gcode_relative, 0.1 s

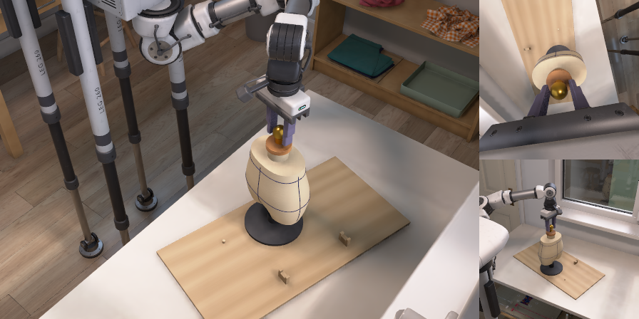R 695 -106 310, 0 -1 -100, -98 22 0, 38. Base. Camera 1187 -836 1121, -45 54 -71, 77 64 0

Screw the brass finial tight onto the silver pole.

G91 G1 X-0.1 Y-0.3 Z-0.4 A0.2 B0.2 C12.1 S38.2
